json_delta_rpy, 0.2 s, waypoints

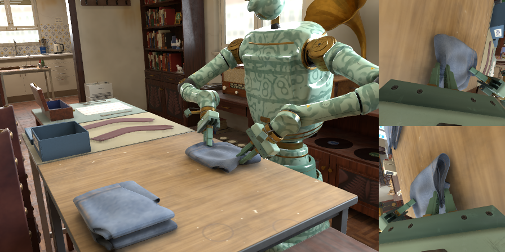R 501 49 34, 43 57 -70, -2 -77 -64, 14. L 492 233 34, 42 -59 -69, -1 -77 64, 11. Base. Camera 1180 1042 443, -50 -82 -27, -85 53 -4

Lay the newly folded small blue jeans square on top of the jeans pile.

{"right": {"position": {"x": -0.1, "y": -0.3, "z": 12.8}, "rotation": {"roll": 3.3, "pitch": -0.2, "yaw": 0.0}, "grip": 0.09}, "left": {"position": {"x": 0.6, "y": 0.5, "z": 12.4}, "rotation": {"roll": -2.7, "pitch": 0.2, "yaw": 0.0}, "grip": 0.08}, "base": {"forward": 0.0, "left": -0.1, "turn_left": 0.0}}
